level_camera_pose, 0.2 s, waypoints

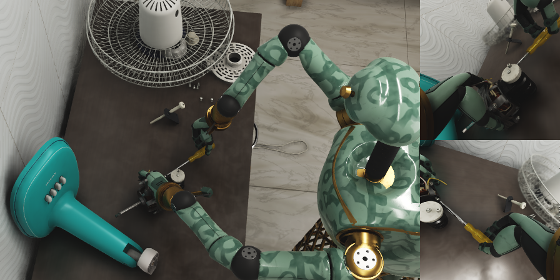R 32 1564 884, 9 92 -39, -60 36 71, 10, tips 14 26 105, 19 49 106, 4 49 105. L -88 1567 762, -12 99 12, 61 17 -78, 71, tips 4 1 104, 19 -84 106, 4 -81 105. Camera 1615, 3 86 50, 100 -3 0
R508891471509592461440536571010t500500500i500500500m500500500 L478892440488599512561517422071t500500500i500500500m500500500

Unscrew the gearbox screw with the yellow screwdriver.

R508892471532566432454573550001t504518494i498487494m500495498 L478893441488599512560517422056t511452490i498531502m500517499
